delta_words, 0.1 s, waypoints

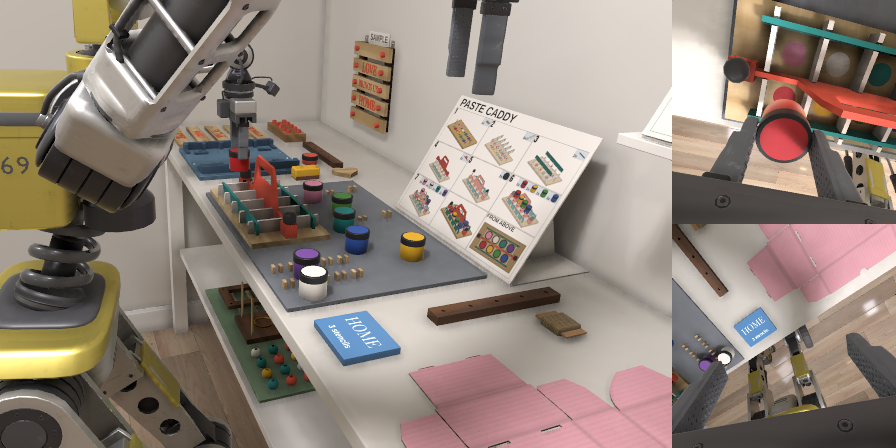R 145 79 648, 0 100 0, 4 0 -100, 110. L -196 355 1302, 0 100 0, 41 0 -91, 47. Base. Camera 487, 2 37 93, 100 -6 0

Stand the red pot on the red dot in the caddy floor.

R right 0 tipaway 0 L down 32 tipaway 0 close 3 B500500500
